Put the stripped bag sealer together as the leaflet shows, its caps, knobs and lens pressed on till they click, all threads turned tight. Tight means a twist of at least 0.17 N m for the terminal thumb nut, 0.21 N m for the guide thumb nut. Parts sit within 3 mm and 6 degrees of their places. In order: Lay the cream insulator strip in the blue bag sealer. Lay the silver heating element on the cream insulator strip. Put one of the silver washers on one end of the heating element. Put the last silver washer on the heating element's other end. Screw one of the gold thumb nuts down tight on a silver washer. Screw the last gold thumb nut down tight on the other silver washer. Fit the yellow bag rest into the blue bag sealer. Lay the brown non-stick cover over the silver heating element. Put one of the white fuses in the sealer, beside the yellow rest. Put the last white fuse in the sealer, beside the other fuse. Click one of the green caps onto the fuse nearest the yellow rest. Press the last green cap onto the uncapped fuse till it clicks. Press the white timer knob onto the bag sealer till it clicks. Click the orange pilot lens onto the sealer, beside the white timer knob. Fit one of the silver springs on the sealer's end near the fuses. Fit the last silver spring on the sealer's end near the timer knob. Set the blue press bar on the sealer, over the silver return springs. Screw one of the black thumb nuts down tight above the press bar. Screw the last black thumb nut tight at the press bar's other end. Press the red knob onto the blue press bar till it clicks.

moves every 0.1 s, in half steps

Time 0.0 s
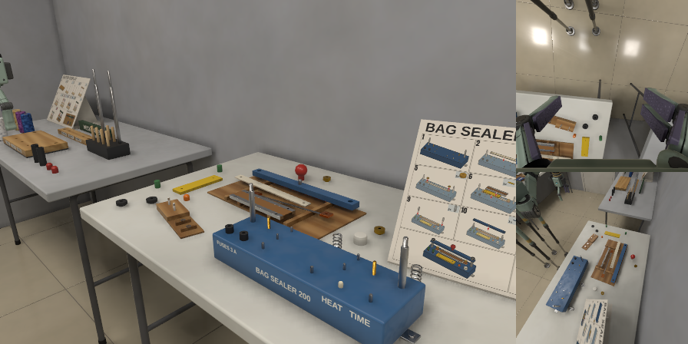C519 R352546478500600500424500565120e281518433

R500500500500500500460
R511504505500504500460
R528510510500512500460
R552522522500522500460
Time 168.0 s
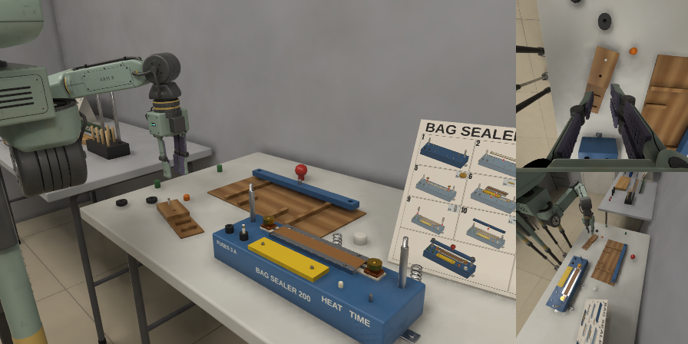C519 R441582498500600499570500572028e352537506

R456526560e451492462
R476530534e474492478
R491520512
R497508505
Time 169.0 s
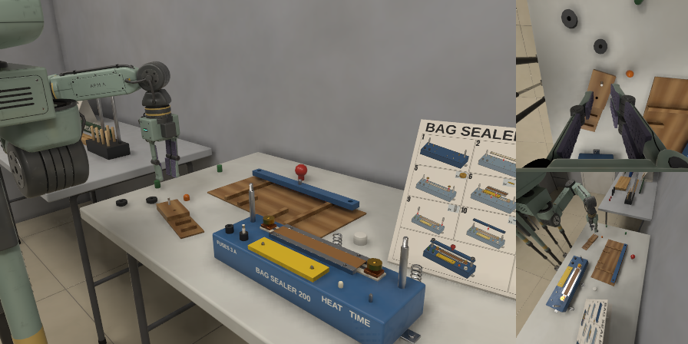C519 R435587506500600500570500572028e345537501

R505544495
R506566493
R505574495e501530506
R503562497
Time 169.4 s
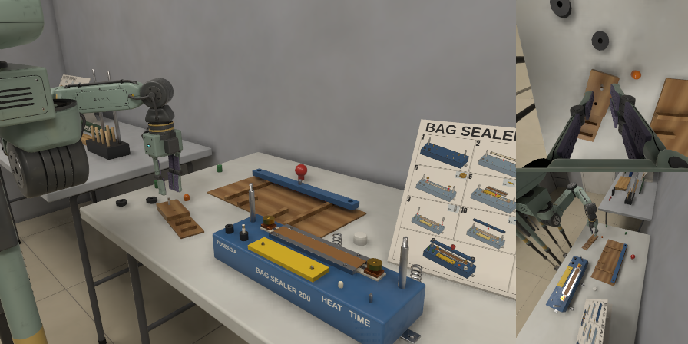C519 R436599505500600499570500572028e346543503

R500540498
R500520500
hold
hold
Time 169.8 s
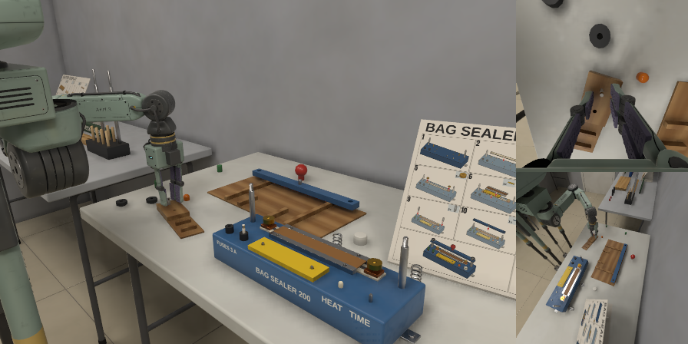C519 R436605505500600500570500572028e346545503

R500500500500500500472
hold
hold
hold
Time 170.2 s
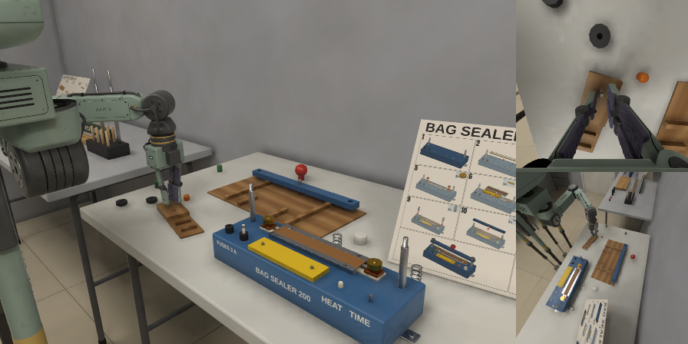C519 R436605505500600500570500572013e346545503

hold
hold
hold
hold
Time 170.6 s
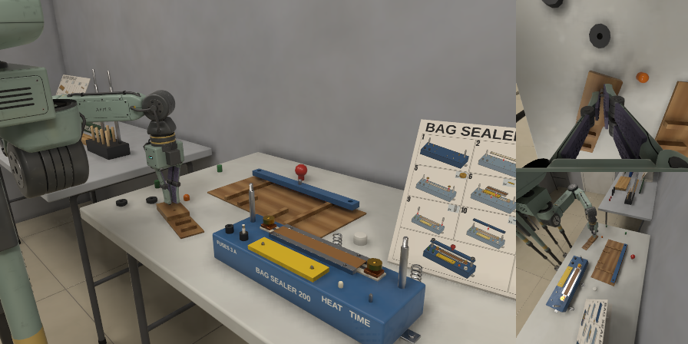C519 R436605505500600500570500572005e346545503

hold
hold
R500480498
R504458493
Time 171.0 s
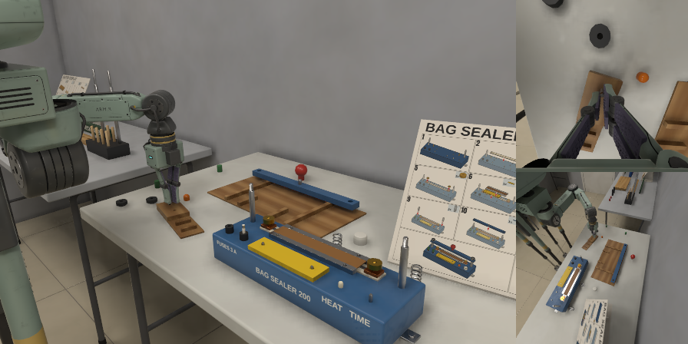C519 R436604505500600499570500572004e346545503

R518438475
R535432452500498500500e537452518
R552444430e557448529
R560464415e579450534
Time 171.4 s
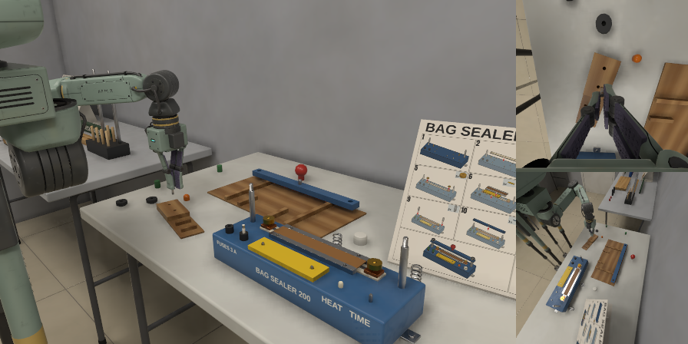C519 R442591496500600500569499572004e352536506

R565478410e590458536
R567480408498498500500e599456534
R566480406e606458530
R566482408498498500500e612456521
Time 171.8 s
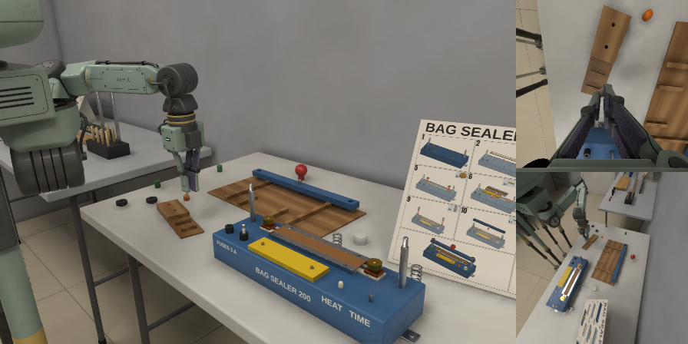C519 R455586478500600500568500573004e372527513

R566482408e622476521
R565482410498498500500e629492518
R566480408e638506514
R565482410e639504502
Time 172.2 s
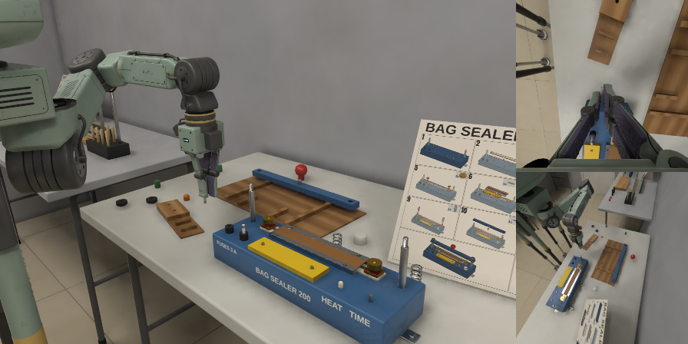C519 R468582459499600500568500574004e399523516

R564486414500498498500e630496488
R559494419e622510484
R542510440e590522489
R524522464
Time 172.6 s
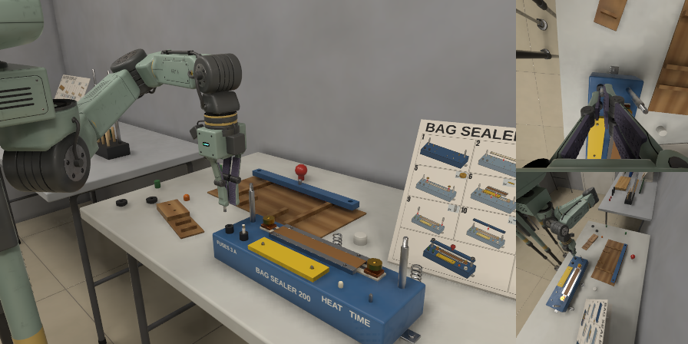C519 R480581443500600501567500574004e424525513

R511518486
hold
hold
hold
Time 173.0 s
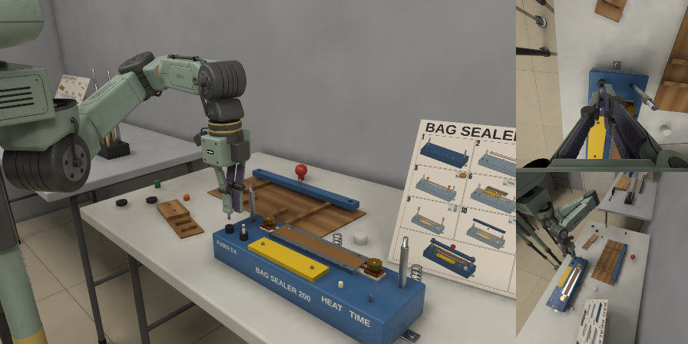C519 R481584441500600500567500574004e427526513

hold
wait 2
R500506500
R500512500
R498516500
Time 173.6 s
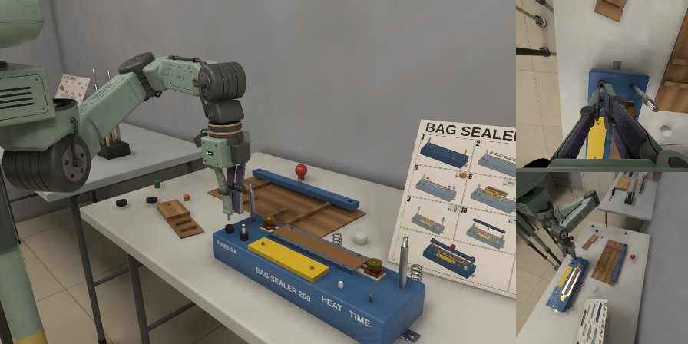C519 R481585441500600500567500574004e427526513

R498514500
hold
R500504500
hold
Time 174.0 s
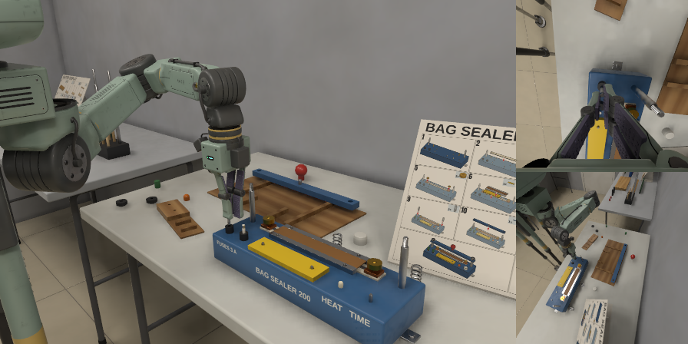C519 R481587441500600500567500574004e427527513

hold
R500506500
R500512500
R500512500
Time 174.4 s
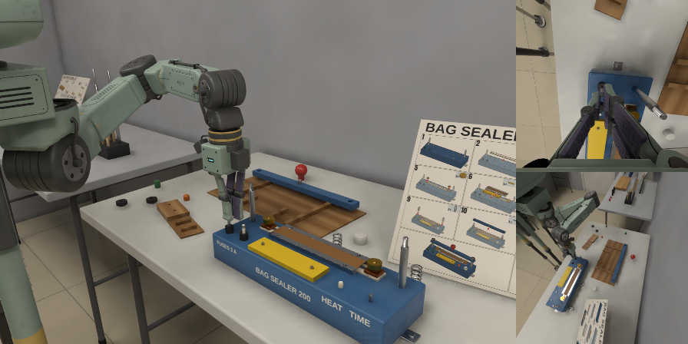C519 R481588441500600500567500574004e427528513

hold
hold
hold
R500508500
R500516500
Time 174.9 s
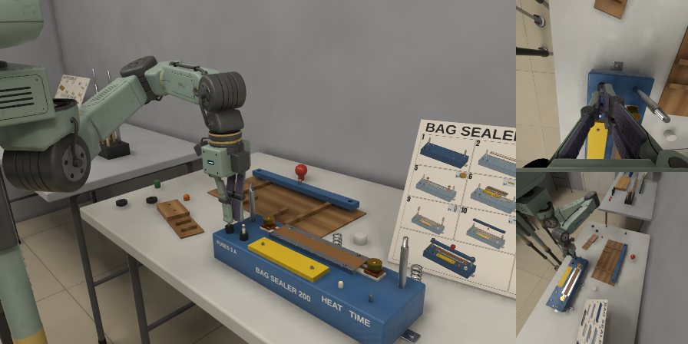C519 R481589441500600500567500574004e427528514

R500514500
hold
hold
R500500500500500500511
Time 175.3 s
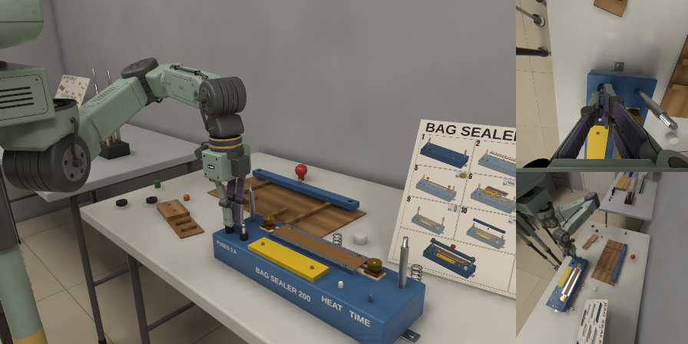C519 R481591441500600500567500574004e427529514

hold
hold
hold
R500498502
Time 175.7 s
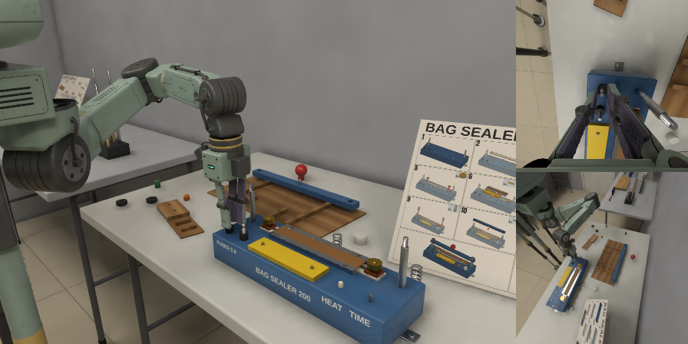C519 R481591441500600500567500574017e427529514

R499480504
R498460510500498500522e484480498
R490444535e457482507
R481444566e427492516
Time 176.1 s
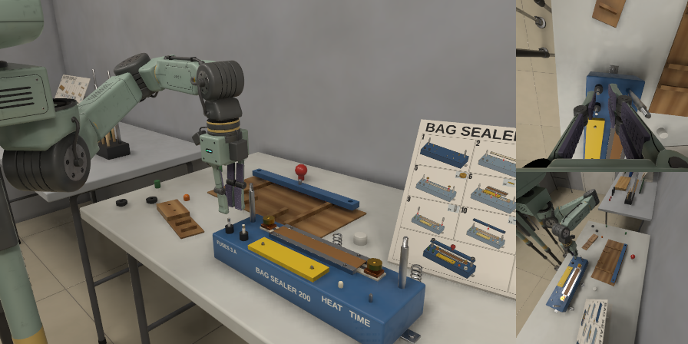C519 R480582446500600500566500575024e423527514

R473466592
R470490608
R469504612
R469506614e403536511
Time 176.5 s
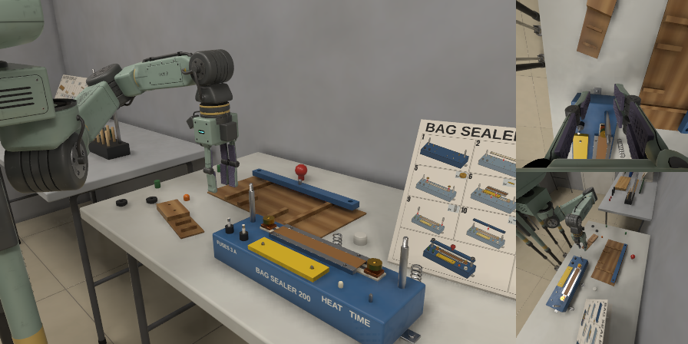C519 R474580467501600499566500575039e403533519

R469508612e409530504
R469508612502498502500e413508495
R471508610e421488487
R472506615502498500500e429496486
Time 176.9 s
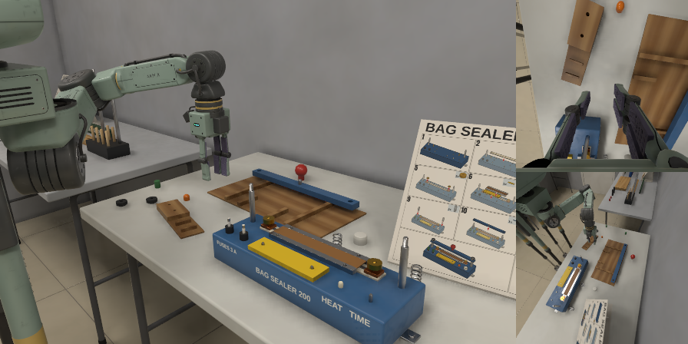C519 R468581490499600499566501575039e385535519

R477506614e443514491
R481508615e458522495
R483508613e472516496
R485506613502498500500e477496493
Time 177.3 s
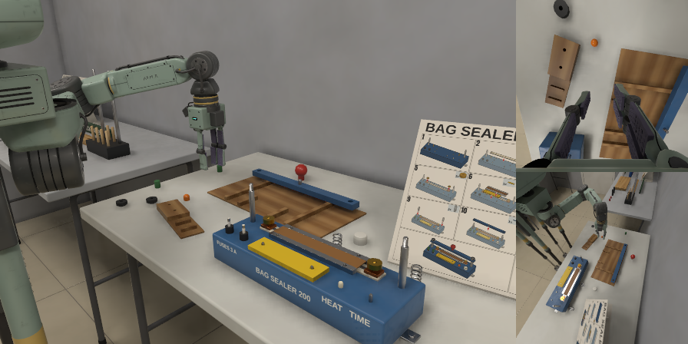C519 R464583514500600499565501576039e376539517

R489506612e488476491
R493506615e499482496
R495506614e510498502
R497508616e523510509
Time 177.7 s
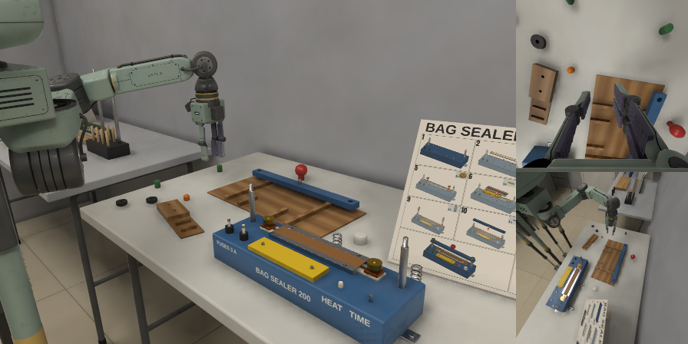C519 R462584538500600499565501576039e375536516

R501508615502498500500e530510511
R501508615e537506510
R503506615e545504510
R503506615e555510512
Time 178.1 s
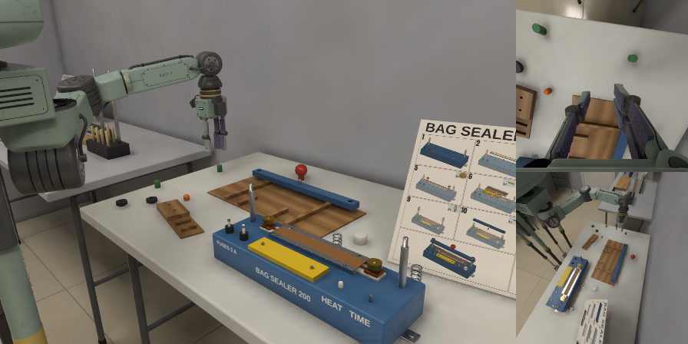C519 R462585561499600499564501577039e383538519

R505510616e565512512
R505518608502498498500e566508508
R503528579
R504532548
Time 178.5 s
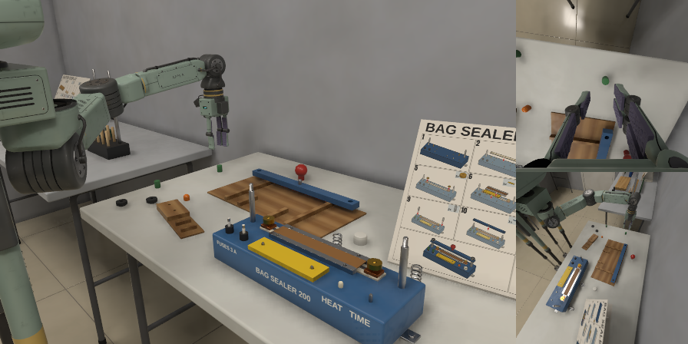C519 R462589580500600498563501577039e396540521

R504524519
hold
hold
R502500500502500500500
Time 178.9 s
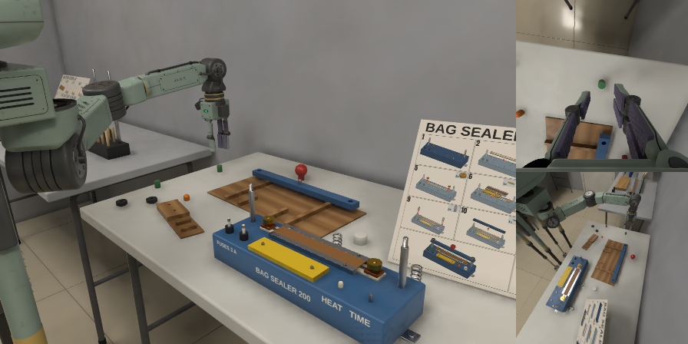C519 R463591582500600500563500577039e397542521

R502500500
hold
hold
hold
R500522498
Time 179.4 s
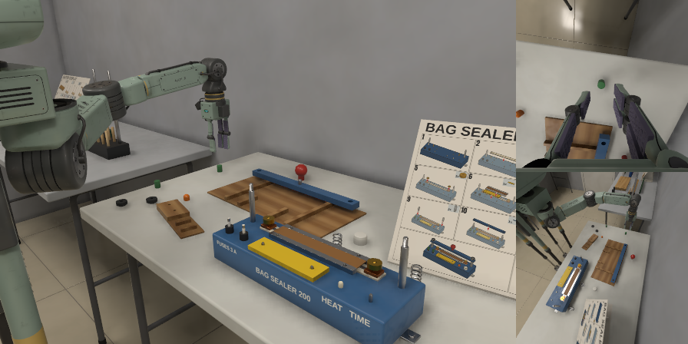C519 R463591582500600500563500577039e397542521

R500544498
R498568500
R498574500
R498564500e490528500
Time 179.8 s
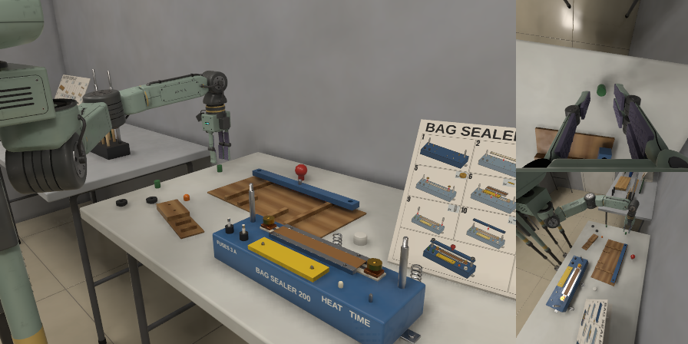C519 R463601582500600500563500577039e396549522

R500542500
R500518500
R500506500
hold
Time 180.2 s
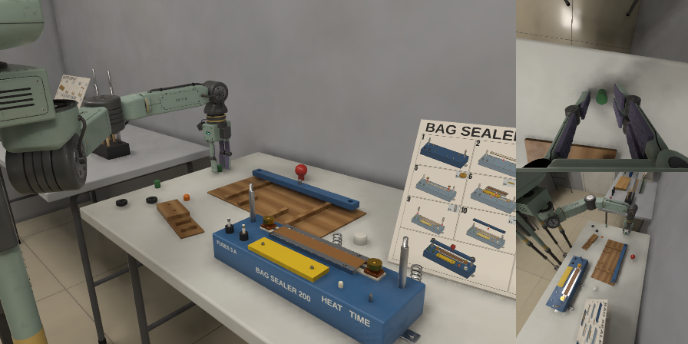C519 R463609581500600500563500577039e395551522

R500500500500500500469
R500500500
hold
hold
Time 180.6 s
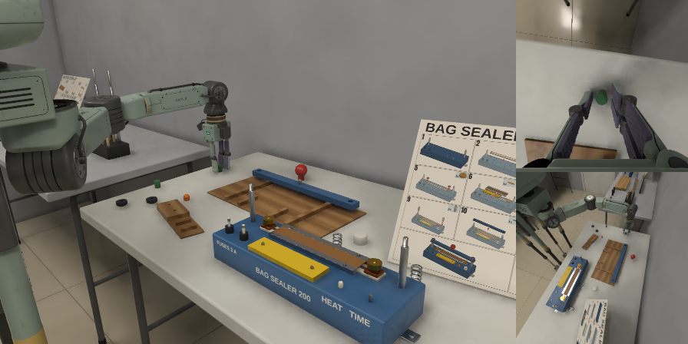C519 R463609582500600500564500577027e395551522

hold
hold
R500500500
hold
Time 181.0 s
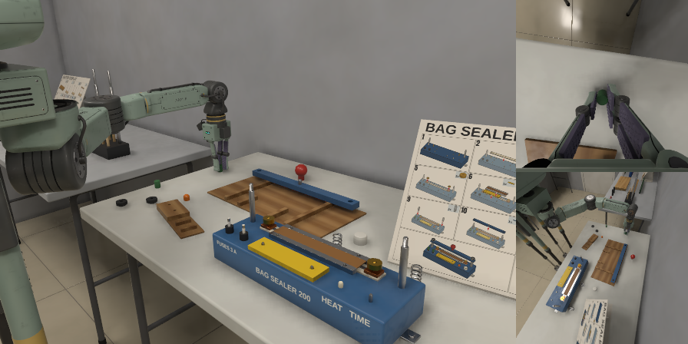C519 R463609582500600500563500577016e395551522

hold
hold
hold
hold
R501482494
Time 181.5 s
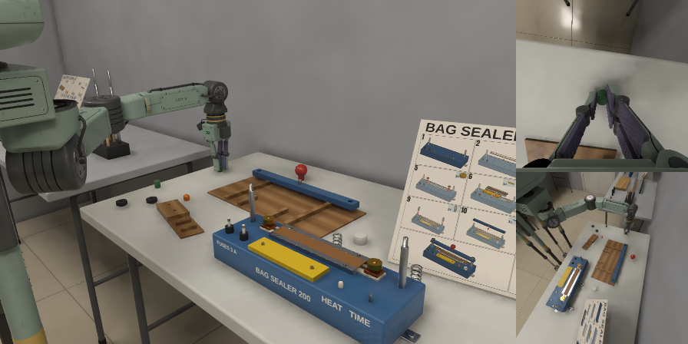C519 R463609581500600500563500577015e395551522

R504466482
R509454451
R513458421e459474493
R517464403e459476493
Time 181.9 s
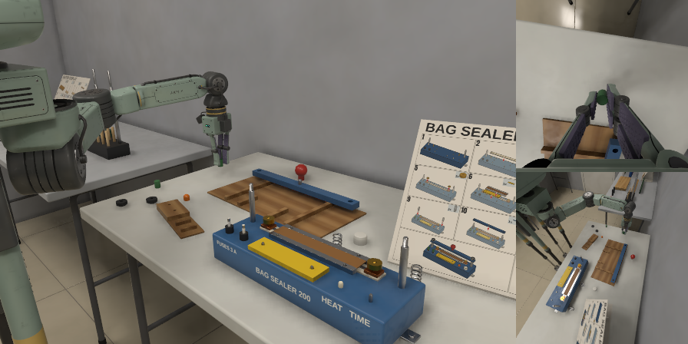C519 R465600570500600501564499577015e390547521

R517470397e466484495
R520476392e471486493
R520476392e475482492
R518476393
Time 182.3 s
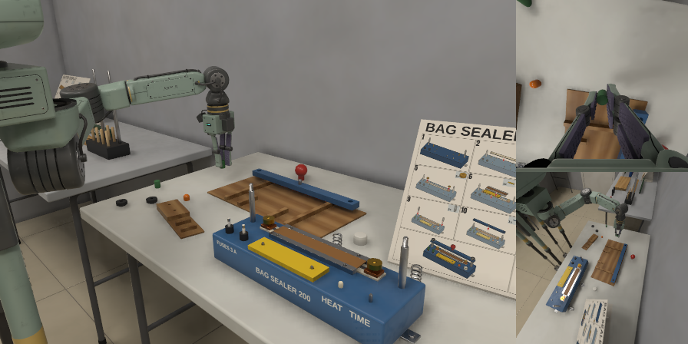C519 R468595548500600501563499577015e383543520

R518474393
R519474396
R520474394e507478497
R520474394498502500500e509476498
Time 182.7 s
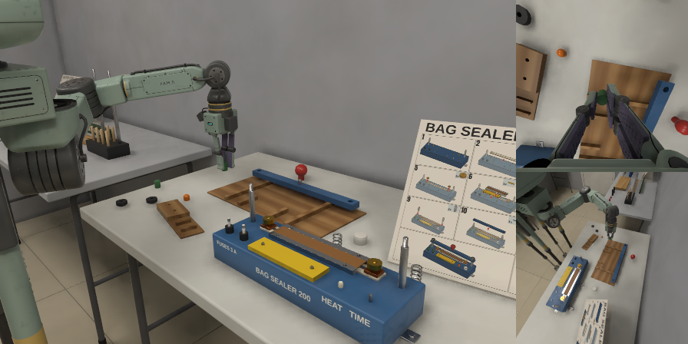C519 R472589527500600501564499577015e382539519

R520476394e515478499
R520474394e520482500
R520474392e529478500
R520474392e535476500
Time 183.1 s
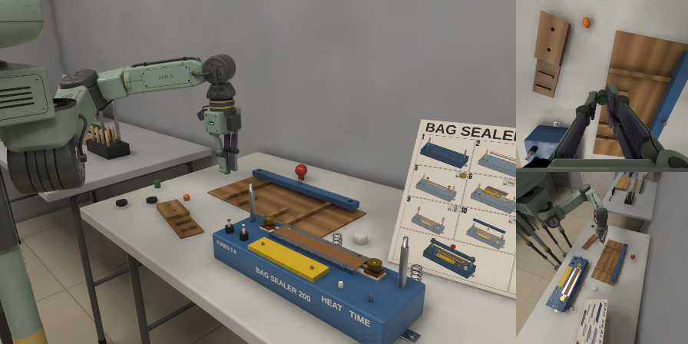C519 R475585508500600501564499577015e386535519

R520474392e541472499
R520476394e546472498
R519476396e550470495
R520474394e557468492
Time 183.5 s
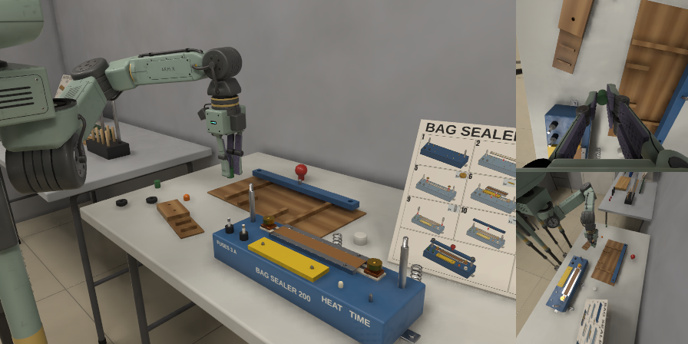C519 R479579483500600501564499577015e395528518

R520474394e562466489
R519474396e564466488
R520474392e575470484
R519474396e587494488
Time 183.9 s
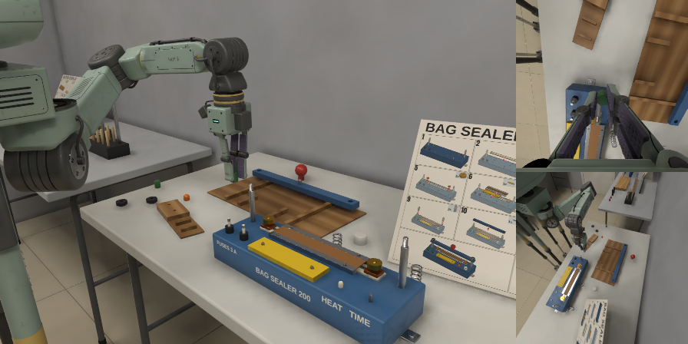C519 R483573461500600501564499577015e408521515

R520476394e592496484
R520480394e592488473
R519488398e597500470
R515510415e583514477
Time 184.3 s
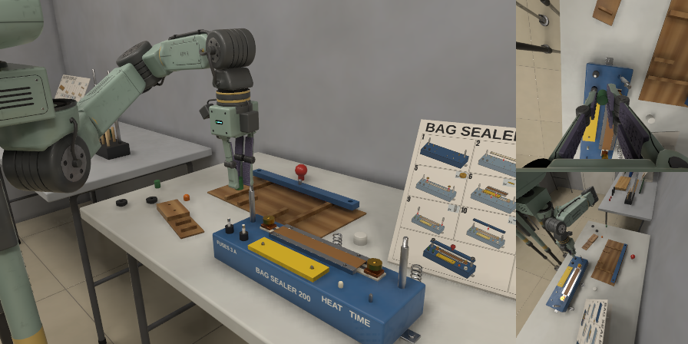C519 R486570440500600501564500577015e428520510

R511536441e559516484
R507548469e530516494
R503546484e514516501
R500528498
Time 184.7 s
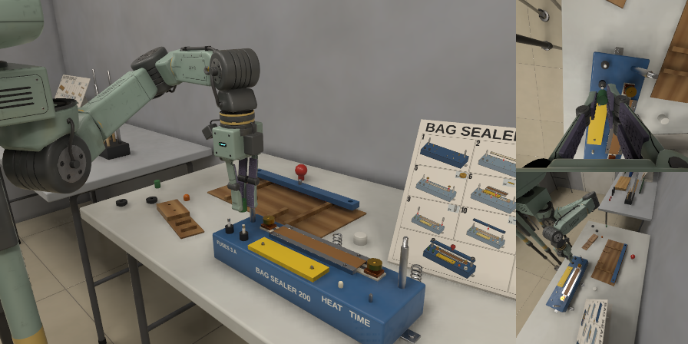C519 R488579434500600500564500577015e436523508

hold
hold
R498500500500502500500
hold
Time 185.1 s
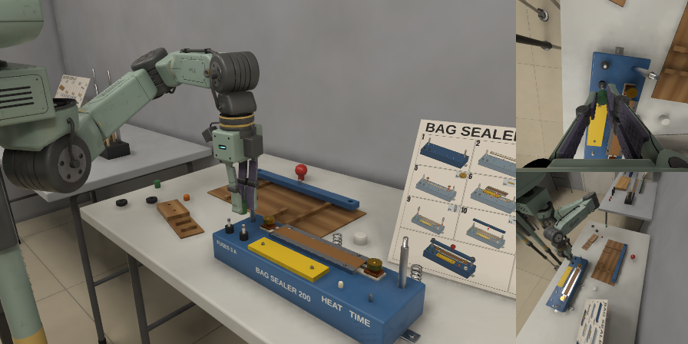C519 R487580434500600500565500576015e436524508

R500500500
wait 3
R500514500
R500528500
R500532498
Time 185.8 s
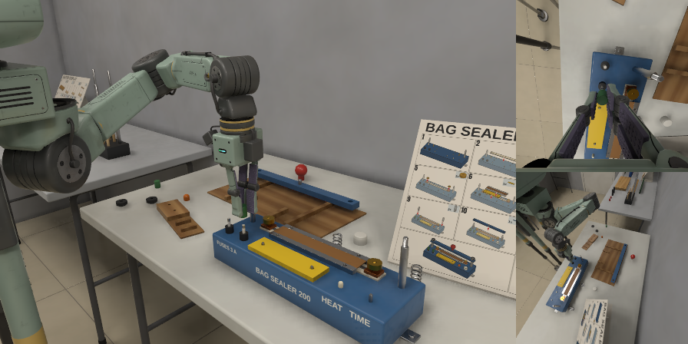C519 R487582434500600500565500576015e437525509

R500528498
R500526500
R500526502
R500526500
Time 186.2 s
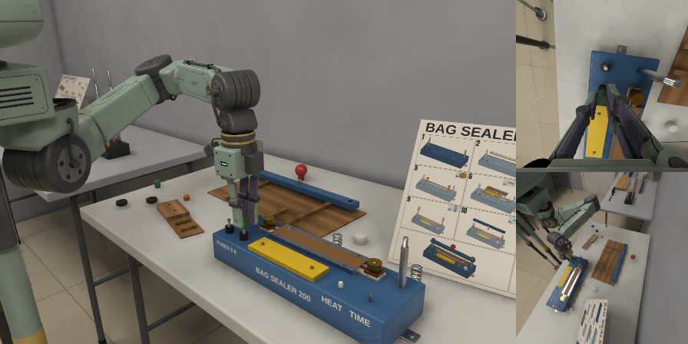C519 R487588434500600500565500576015e437528509

R500524500
R500520500e500502500
R500518500
hold
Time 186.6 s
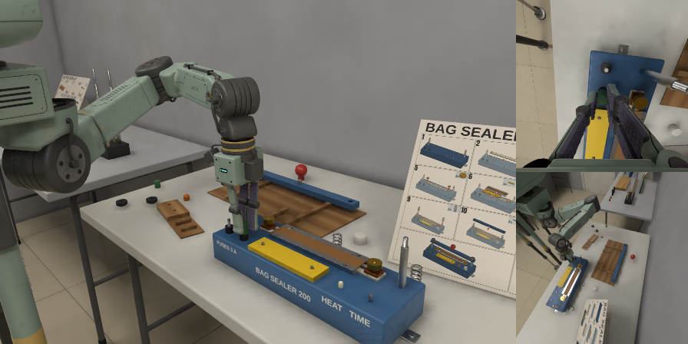C519 R487590434500600500565500576015e438528509

R500518500
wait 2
R500512500
R500506500
R500500500
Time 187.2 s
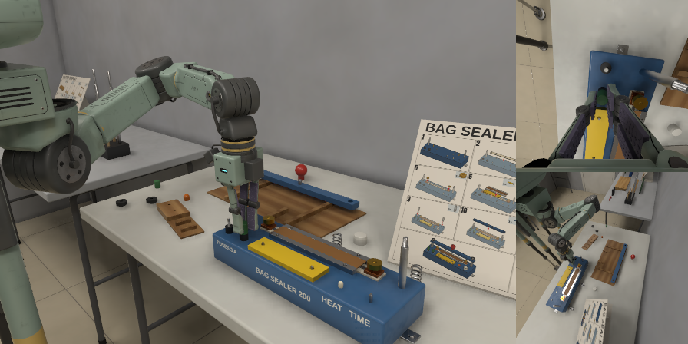C519 R487590434500600500565500576015e437529509

R500494498
hold
hold
R500494498500500500510
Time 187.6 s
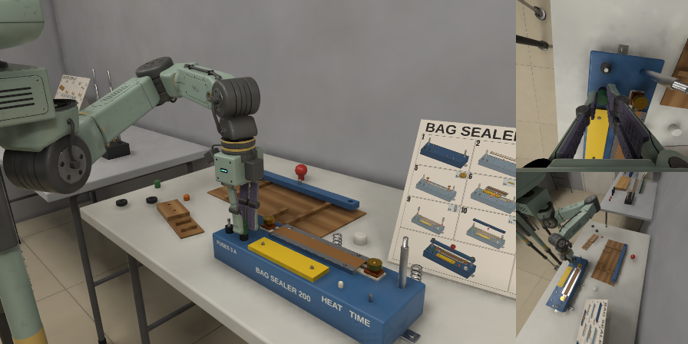C519 R487590434500600500565500576015e438529509

R500494500500500500509
hold
hold
R502496500
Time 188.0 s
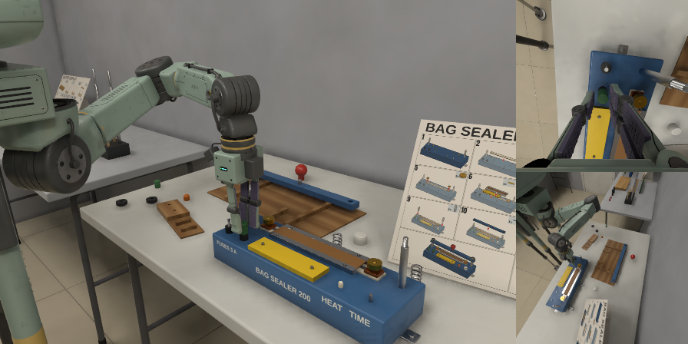C519 R487590434500600500565500576024e437528509

R500480500
R497462505500500500514
R481448529
R467444556e429486523
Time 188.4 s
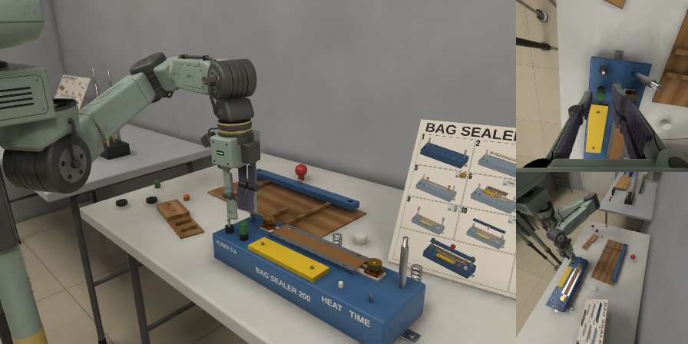C519 R485581437500600500565500576036e434526510

R452464577e404502534
R446490588e391522537
R442506594e386536534
R442508594e386540526
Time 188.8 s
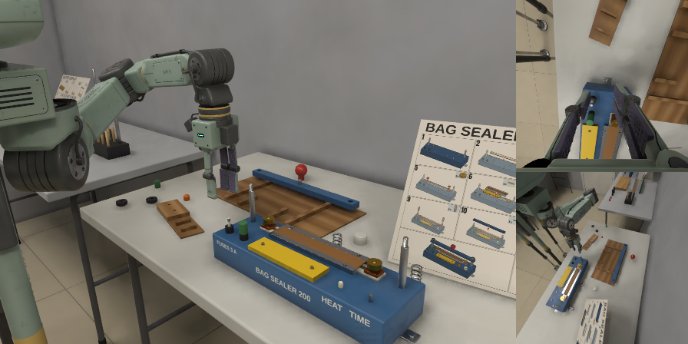C519 R474579456501600499565500576038e412530517

R442508594e388540516
R440508595e376522503
R440508595e373506490
R440508595502502500500e379506481
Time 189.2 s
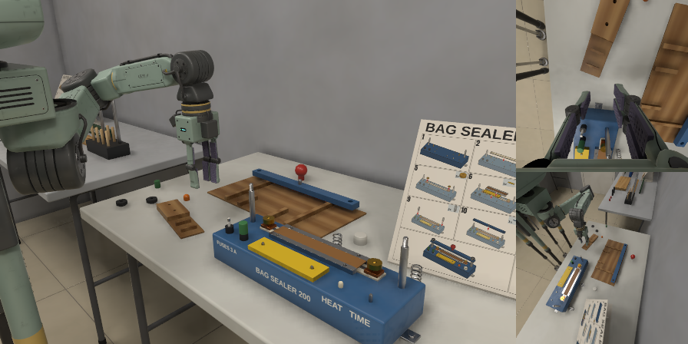C519 R462580475500600499565500576038e387535519

R442508594e385498472
R442508594e394502468
R442508594e413506466
R442508594e415496461
